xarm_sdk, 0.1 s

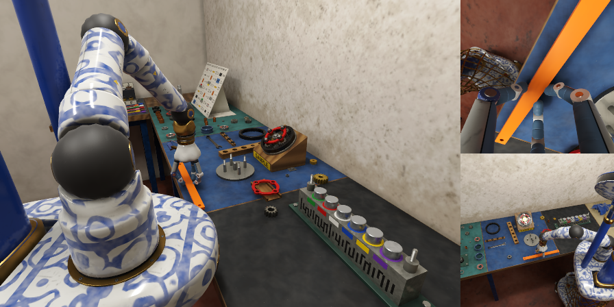R 115 481 23, 1 -2 -100, 94 33 0, 28, tips 0 -26 146, 17 12 144, -16 12 144. Base. Camera 262 -371 509, 0 91 -41, 100 -2 -4
arm.set_servo_cartesian([114.6, 481.3, 23.2, -180.0, 1.0, 109.5])
arm.set_gripper_position(167)
arm.move_thumb(0.0, -25.8, 145.9)
arm.move_index(16.6, 11.5, 144.3)
arm.move_middle(-16.3, 11.6, 144.3)
base.move(0.0, 0.0, 0.0)

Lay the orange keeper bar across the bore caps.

arm.set_servo_cartesian([114.5, 481.6, 41.2, -180.0, 1.0, 109.5])
arm.set_gripper_position(81)
arm.move_thumb(0.0, -15.0, 141.8)
arm.move_index(14.5, 4.6, 142.2)
arm.move_middle(-14.3, 3.6, 142.3)
base.move(0.1, 0.1, 0.0)
